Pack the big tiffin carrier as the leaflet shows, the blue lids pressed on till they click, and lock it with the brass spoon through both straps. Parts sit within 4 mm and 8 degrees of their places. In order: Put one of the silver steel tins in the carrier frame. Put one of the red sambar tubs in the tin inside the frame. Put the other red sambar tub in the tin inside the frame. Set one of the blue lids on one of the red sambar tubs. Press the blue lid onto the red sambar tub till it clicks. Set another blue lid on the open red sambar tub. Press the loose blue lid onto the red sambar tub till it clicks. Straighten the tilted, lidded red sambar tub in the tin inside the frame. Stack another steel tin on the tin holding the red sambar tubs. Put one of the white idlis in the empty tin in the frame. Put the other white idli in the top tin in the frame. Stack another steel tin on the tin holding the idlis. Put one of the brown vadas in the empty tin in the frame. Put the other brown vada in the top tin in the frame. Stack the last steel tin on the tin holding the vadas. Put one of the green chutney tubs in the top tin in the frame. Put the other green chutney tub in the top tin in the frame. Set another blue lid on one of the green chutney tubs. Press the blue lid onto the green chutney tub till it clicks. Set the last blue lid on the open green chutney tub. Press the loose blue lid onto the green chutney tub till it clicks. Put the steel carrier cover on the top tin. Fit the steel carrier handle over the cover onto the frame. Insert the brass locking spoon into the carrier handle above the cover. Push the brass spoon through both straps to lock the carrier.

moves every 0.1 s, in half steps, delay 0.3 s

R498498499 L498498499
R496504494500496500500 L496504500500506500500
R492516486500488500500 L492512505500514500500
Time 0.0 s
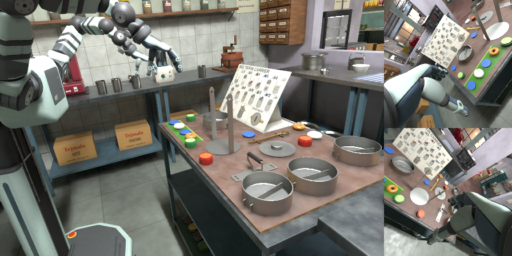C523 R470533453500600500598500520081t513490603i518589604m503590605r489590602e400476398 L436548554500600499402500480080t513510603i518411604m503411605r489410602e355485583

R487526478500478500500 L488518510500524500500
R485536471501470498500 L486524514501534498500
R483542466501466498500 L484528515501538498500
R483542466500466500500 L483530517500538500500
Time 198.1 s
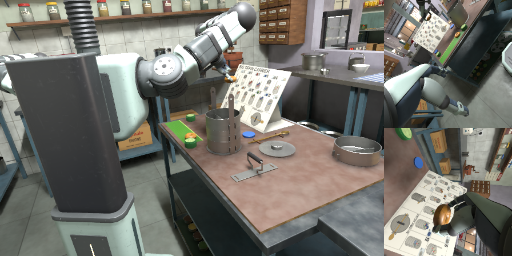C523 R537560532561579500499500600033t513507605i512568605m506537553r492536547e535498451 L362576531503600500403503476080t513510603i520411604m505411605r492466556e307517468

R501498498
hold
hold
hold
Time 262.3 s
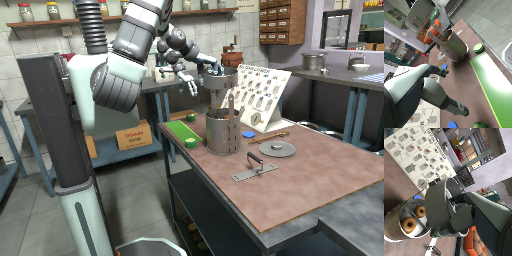C523 R511549478517598496592486537066t512500606i519580606m505579606r492536547e480469416 L485576549502600498431503572080t513510603i520411604m505411605r492466556e403517566

hold
hold
hold
hold
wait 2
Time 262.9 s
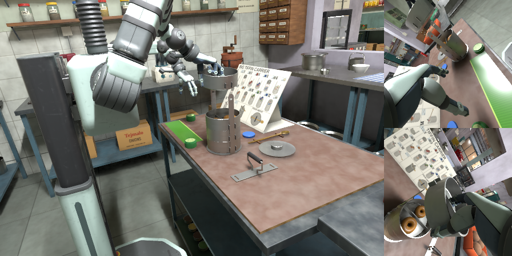C523 R511550478517598496592486537066t512500606i519580606m505579606r492536547e480469416 L485576549502600498431503572080t513510603i520411604m505411605r492466556e403517566

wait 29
R501508496499500497500
R505520498499498497500
R504526500499498497500
R505524498499498497500
R505516493499498497500
R502510490497500497500
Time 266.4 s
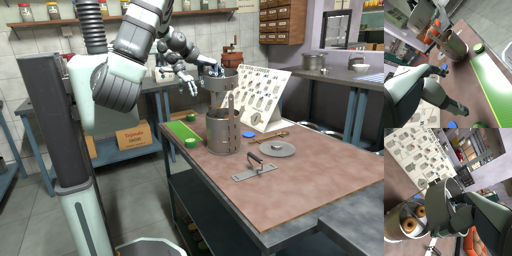C523 R512552478518598495591485538066t512500606i519580606m505579606r492536547e481470417 L485576549502600498431503572080t513510603i520411604m505411605r492466556e403517566

R498510493495500496500
R499514497493500495500
R498516499493500497500
R498520499494500498500
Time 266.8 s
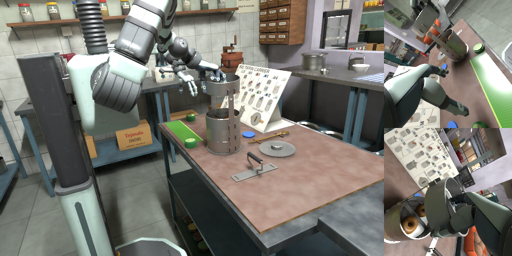C523 R513556478520598494591484539066t512500606i519580606m505579606r492536547e482472419 L486576549502600498431503572080t513510603i520411604m505411605r492466556e403517566

R499524497
R499526497498502499500
R498530499496500499500
R498536499495500496500
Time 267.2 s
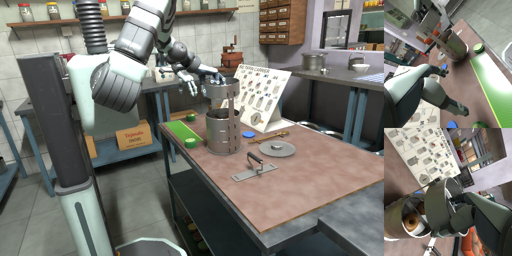C523 R513560478522597489590484540066t512500606i519580606m505579606r492536547e481474424 L485576549502600498431503572080t513510603i520411604m505411605r492466556e403517566

R498546499
R498552499
R499546497500500500500e517534528
R499536497e523534517
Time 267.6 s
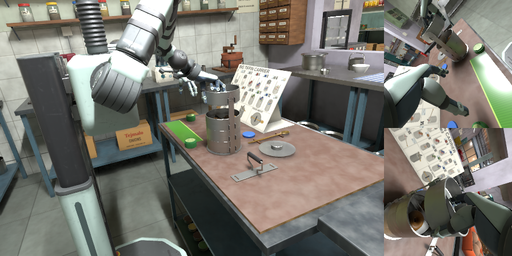C523 R513566478523596486590485540066t511500606i519580606m505579606r492536547e481477430 L486576549502600498431503572080t513510603i520411604m505411605r492466556e403516566

R499528497e523530513
R499520497e519526511
R499510497
hold
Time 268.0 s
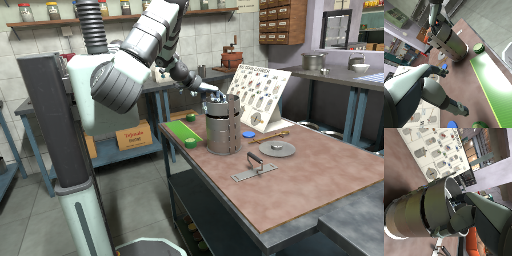C523 R513577478523596485590485540066t511500606i519580606m505579606r492536547e485484436 L486576549502600498431503572080t513510603i520411604m505411605r492466556e404517566

Rt503545495i500474500
hold
hold
hold
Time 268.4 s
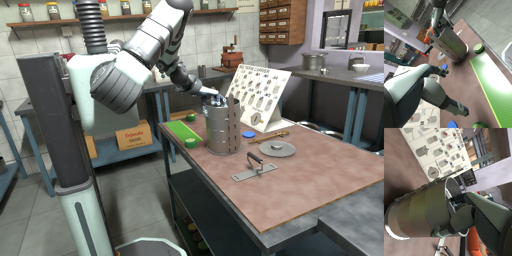C523 R513580478523596485590484540066t511500606i519580606m505579606r492536547e487487437 L485576549502600498431503572080t513510603i520411604m505411605r492466556e403516566

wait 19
Lm500501500
Rt504545495 Li498500500m499516499
Li495500499m499537488
Li494500499m499547468
Li495500499m500536463
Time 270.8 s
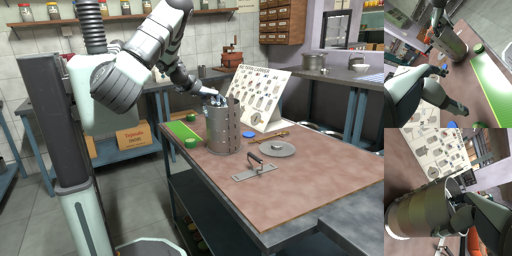C523 R513580478523596485590484540067t512500606i520580606m505579606r492536547e487487437 L485576549502600498431503572080t513510603i520411604m505411605r492466556e404516566

Lm501517472
Lm501504489
Lm501502494
Lm500500496
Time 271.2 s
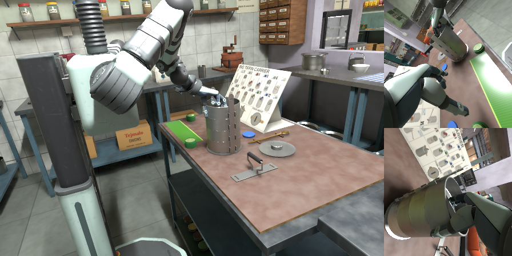C523 R513580478523596485590484540067t512500606i520580606m505579606r492536547e487487437 L485576549502600498431503572063t513510603i515414605m504454585r492466556e404516566

hold
hold
hold
hold
